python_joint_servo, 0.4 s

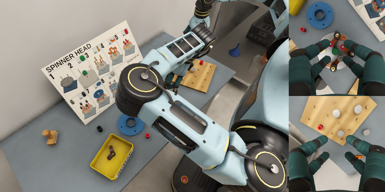R joints 96 72 -88 120 95 -95 6, 406 -285 175, 0 0 -100, 74 67 0, 32, tips 19 -24 131, 19 24 131, -19 24 131, -19 -23 131. L joints 107 7 -99 109 -94 101 49, 397 8 180, 36 32 -88, 65 -76 -1, 24, tips 18 20 131, 19 -20 131, -19 -20 131, -19 20 131. Torso joints 663. Base. Camera 184 406 739, 36 -44 -82, -82 -57 -5
right.servo_j([1.676, 1.260, -1.537, 2.094, 1.662, -1.667, 0.101])
right.gripper.move(0.032)
right.move_thumb(0.019, -0.024, 0.131)
right.move_index(0.019, 0.024, 0.131)
right.move_middle(-0.019, 0.024, 0.131)
right.move_ring(-0.019, -0.023, 0.131)
left.servo_j([1.868, 0.119, -1.725, 1.895, -1.646, 1.759, 0.860])
left.gripper.move(0.024)
left.move_thumb(0.018, 0.020, 0.131)
left.move_index(0.019, -0.020, 0.131)
left.move_middle(-0.019, -0.020, 0.131)
left.move_ring(-0.019, 0.020, 0.131)
torso.move(0.663)
base.move(0.000, 0.000, 0.000)

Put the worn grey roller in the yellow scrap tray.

right.servo_j([1.675, 1.261, -1.538, 2.094, 1.662, -1.664, 0.100])
right.move_thumb(0.019, -0.024, 0.132)
left.servo_j([1.885, 0.049, -1.738, 1.837, -1.623, 1.754, 0.890])
left.gripper.move(0.023)
